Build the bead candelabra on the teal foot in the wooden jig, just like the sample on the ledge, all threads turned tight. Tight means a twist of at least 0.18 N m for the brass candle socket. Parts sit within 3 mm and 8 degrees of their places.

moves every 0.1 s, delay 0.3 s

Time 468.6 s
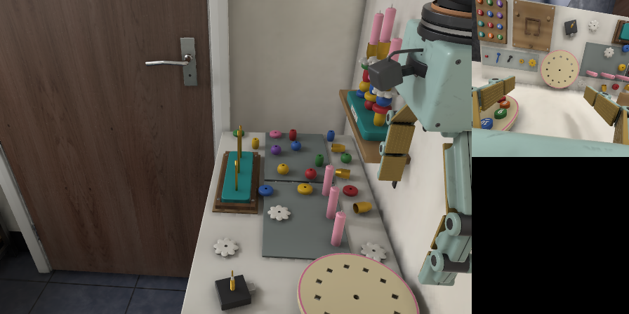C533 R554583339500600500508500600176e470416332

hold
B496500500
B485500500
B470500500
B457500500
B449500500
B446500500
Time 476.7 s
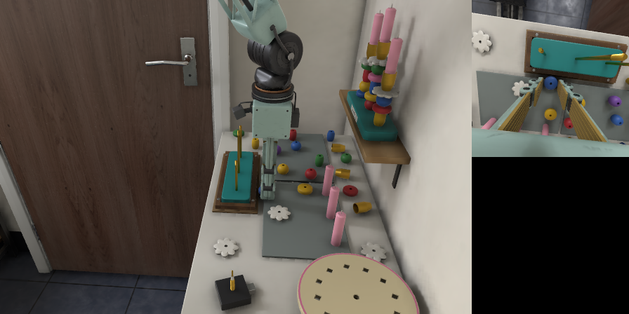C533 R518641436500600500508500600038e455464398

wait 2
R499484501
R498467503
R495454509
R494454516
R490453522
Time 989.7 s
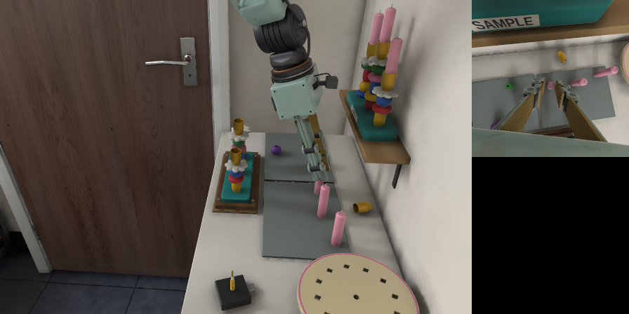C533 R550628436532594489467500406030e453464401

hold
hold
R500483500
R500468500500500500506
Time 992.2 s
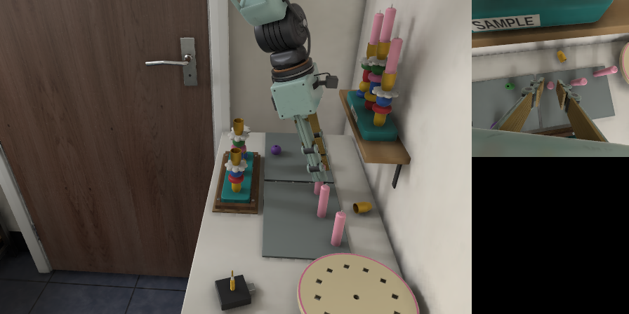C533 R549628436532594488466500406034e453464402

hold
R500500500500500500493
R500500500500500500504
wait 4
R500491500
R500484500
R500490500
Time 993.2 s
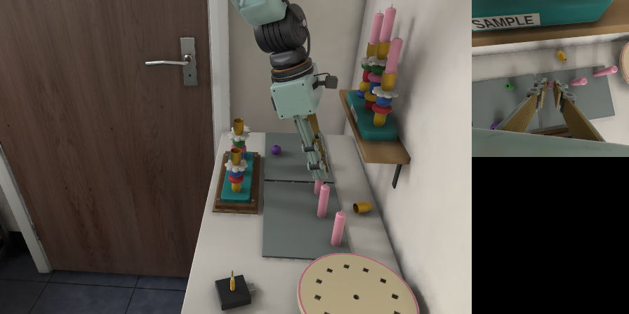C533 R549628436532594488466500406018e453464402

R501504500
R501512499
R500510500
R500506500
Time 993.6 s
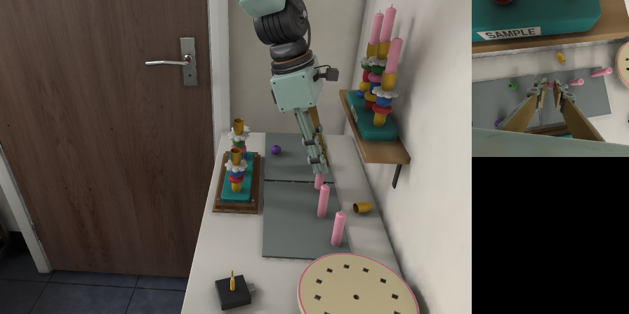C533 R549625436532594488466500406018e452462401

hold
hold
hold
R499501500500500500511
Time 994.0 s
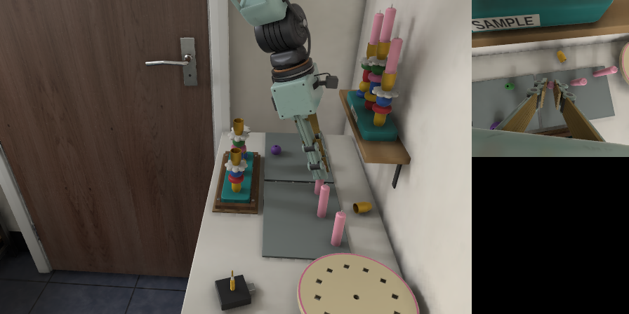C533 R549628436532594488466500406018e453464401

hold
R500500500
hold
hold
hold
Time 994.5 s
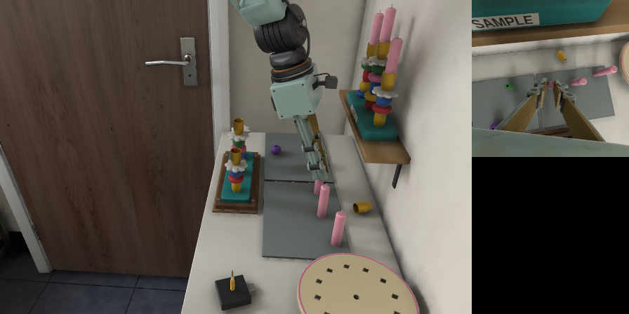C533 R549628436532594488466500406028e453464401

R500483500
R500467500500500500506
R499466500
R500481500
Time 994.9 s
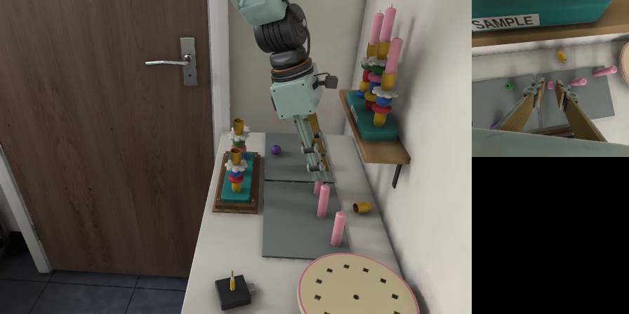C533 R549626436532594488466500406030e452462401

R500494500
R500497500500500500500
hold
hold
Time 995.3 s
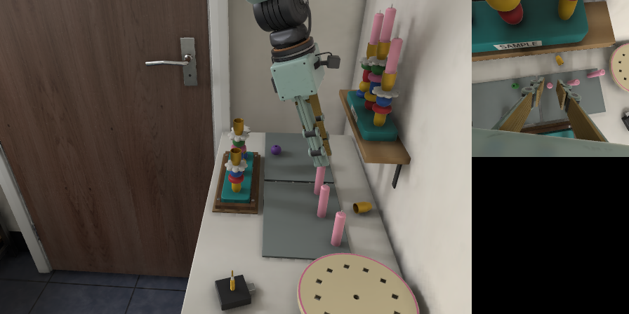C533 R549616436532594488466500406036e449456399

hold
hold
R501515500
R501530500
R501533500
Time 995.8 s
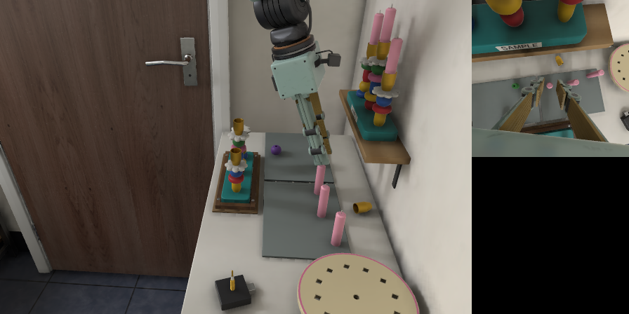C533 R549616436532594489467500406036e449456399

R499522500
R500509501
R500505500
hold
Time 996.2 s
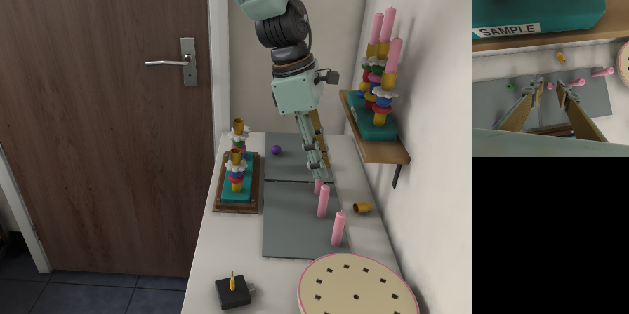C533 R549627436532594488466500406036e452463401

R499499500500500500478
hold
R500500500
hold
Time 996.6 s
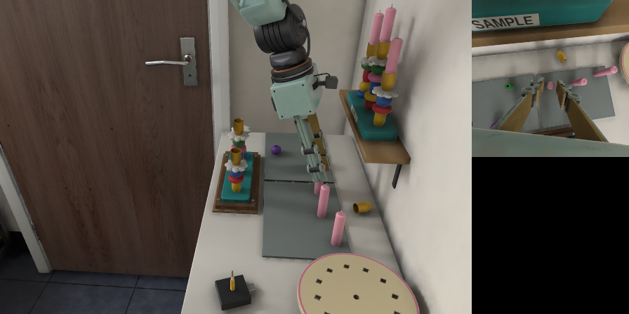C533 R549628436532594488467500406034e453464401

hold
hold
R500501500500500500493
R500501500500500500504
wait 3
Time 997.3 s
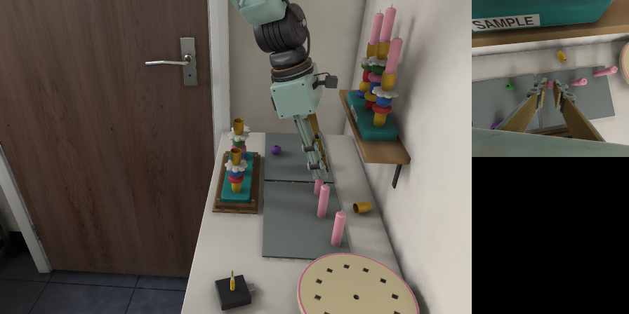C533 R549628436532594488467500406018e453464401

hold
R500491500
R500484500
R500490500
R501504500
R501512500
R500509500
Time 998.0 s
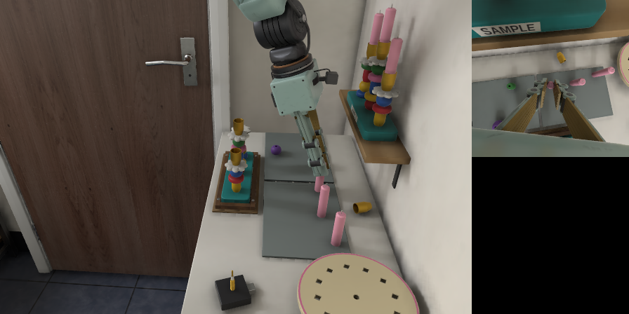C533 R549624436532594489467500406018e451461401

R500506500
hold
hold
hold
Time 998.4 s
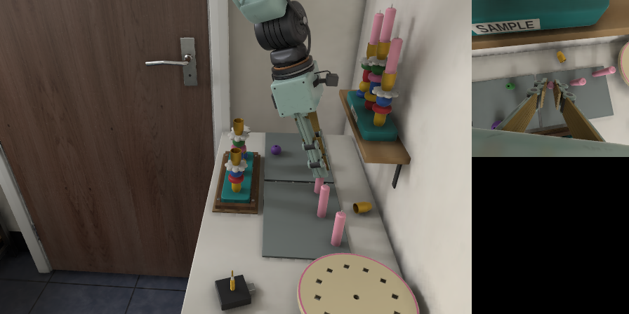C533 R549628436532594488467500406018e453464401

R500500500500500500511
hold
hold
hold
hold
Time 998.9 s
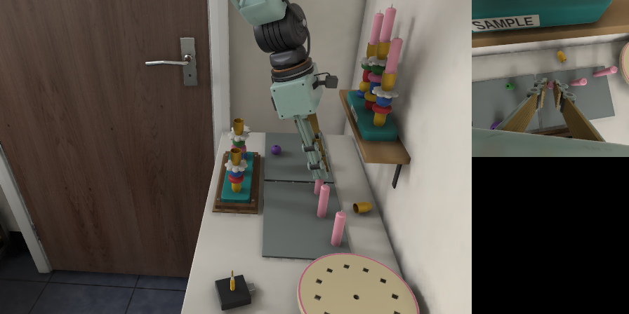C533 R549628436532594489467500406019e453464401

hold
hold
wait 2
R500483500
R500468500500500500506
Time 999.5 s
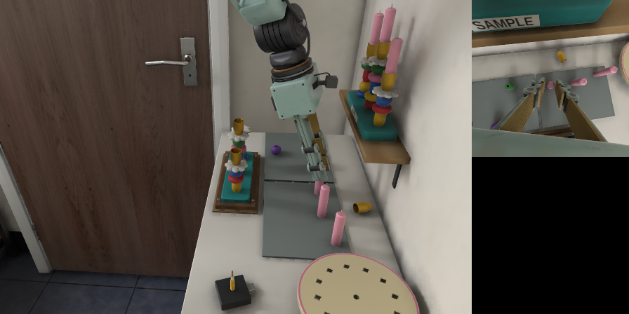C533 R549628436532594488467500406030e453464401

R499467500
R500481500
R500493500
hold
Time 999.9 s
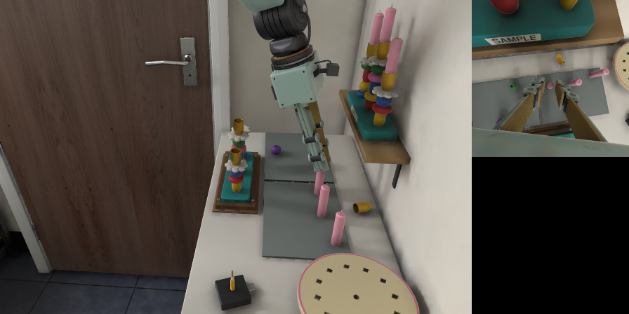C533 R549618436533594489467500406031e449457399

hold
hold
hold
hold
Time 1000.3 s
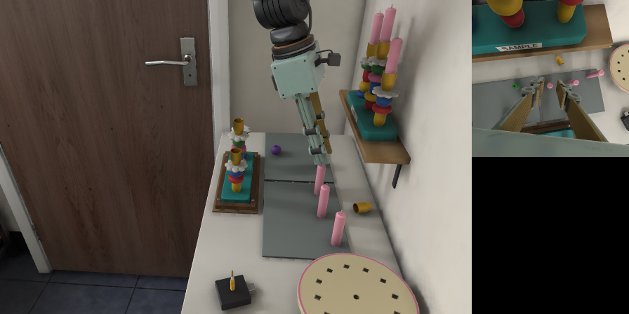C533 R549616436532594488467500406036e449456399

R501515500
R501530500
R501533500
R499523499
R499510500
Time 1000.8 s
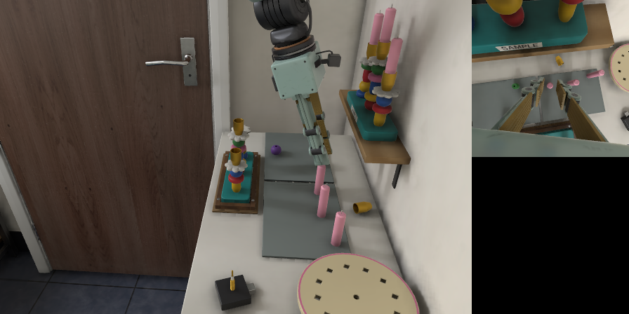C533 R549619436532594489467500406036e451460400

hold
hold
R500499500500500500478
hold
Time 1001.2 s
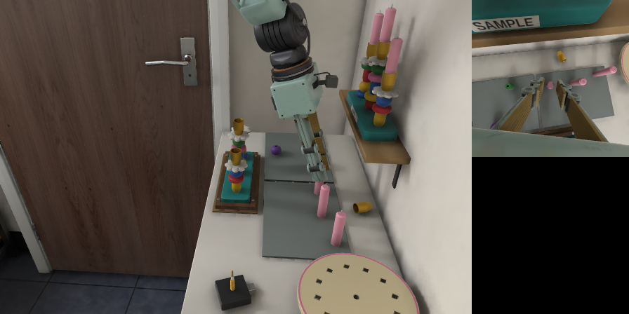C533 R549628436532594488467500406036e453464402

hold
hold
hold
hold
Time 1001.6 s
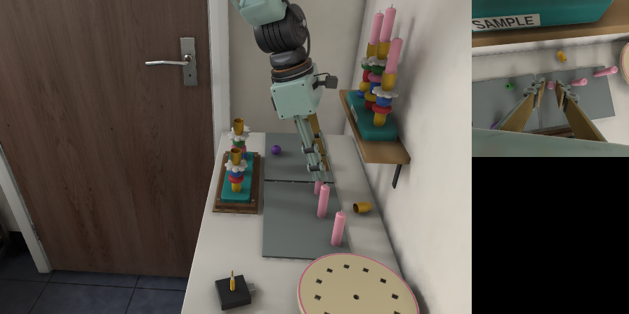C533 R549628436532594488467500406019e453464402

R500500500500500500493
R500500500500500500504
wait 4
R500491500
R500484500
R499490499
R500504499
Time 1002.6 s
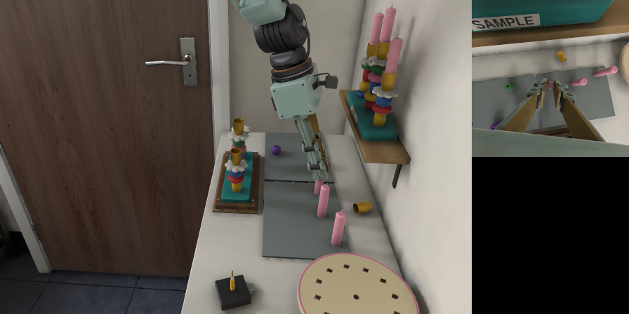C533 R550627436532594488467500406018e452463401

R501512500
R501510500
R500506500
hold
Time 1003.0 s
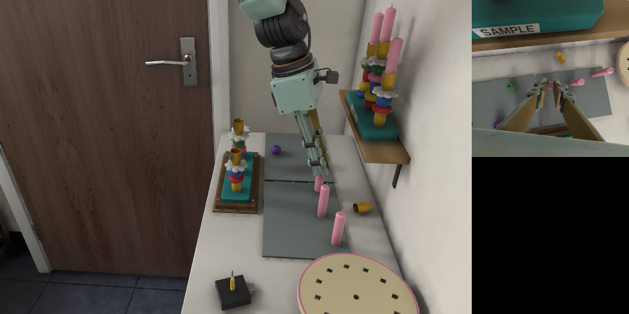C533 R549626436532594488466500406018e452463401

hold
hold
R500501500500500500511
hold
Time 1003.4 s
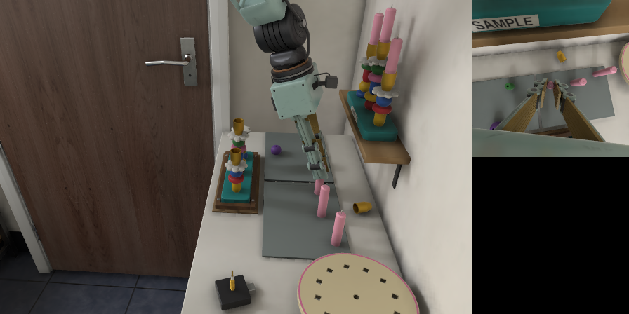C533 R549628436532594488467500406018e453464401

R500500500
hold
hold
hold
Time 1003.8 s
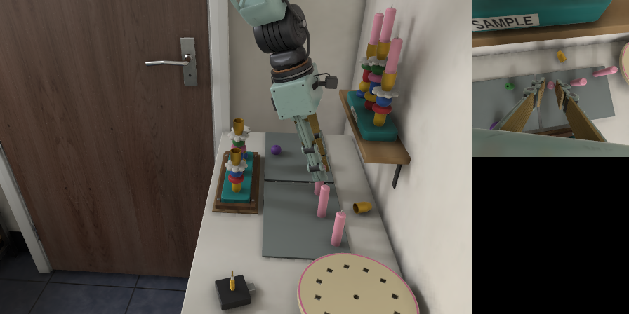C533 R549628436532594488467500406030e453464401

hold
hold
hold
hold
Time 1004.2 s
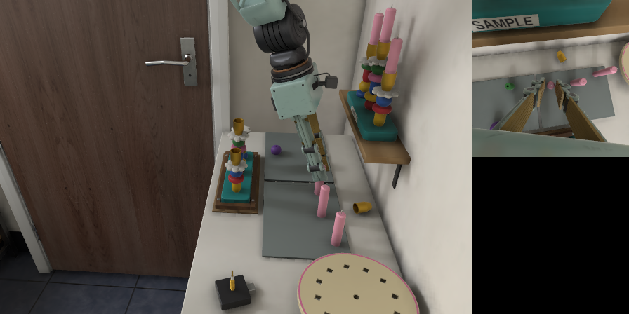C533 R549628436532594488467500406030e453464401

hold
R500483500
R500468500500500500506
R499466500
R500480501
R500493500
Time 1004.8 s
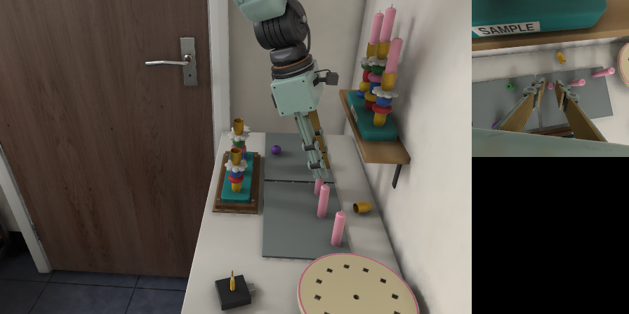C533 R549621436533594489467500406030e450460400

hold
hold
hold
hold
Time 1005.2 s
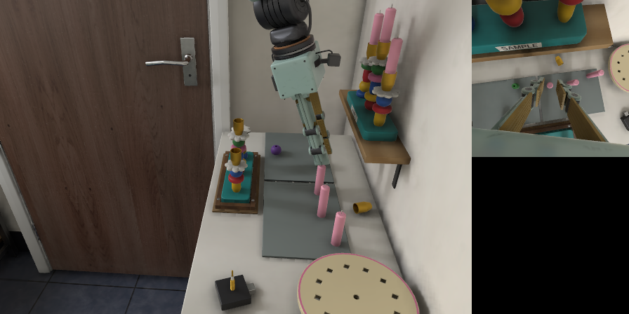C533 R549616436532594489467500406036e449456399

hold
R500515500
R500530500
R501533500
R500522499
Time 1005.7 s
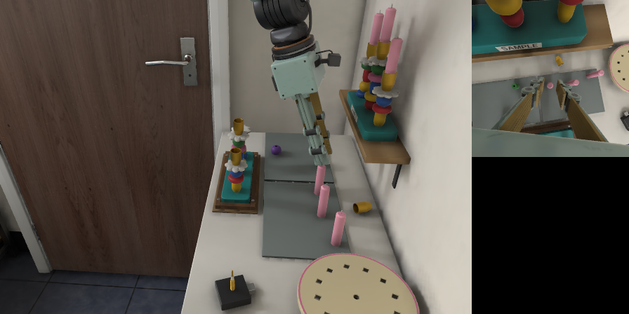C533 R549620436532594488467500406036e449458399

R500509500
hold
hold
R500500500500500500478
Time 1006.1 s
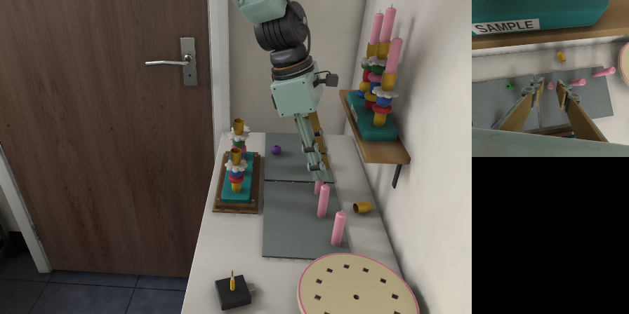C533 R550628436532594488466500406036e453464401

R500501500
hold
hold
hold
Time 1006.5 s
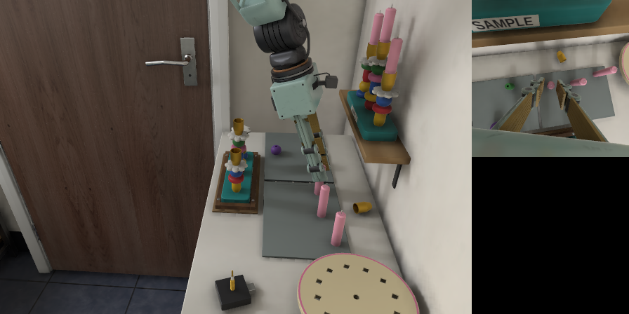C533 R549628436532594488466500406023e453464401

hold
R500500500500500500493
R500500500500500500504
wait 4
R500491500
R500484500
R499490500
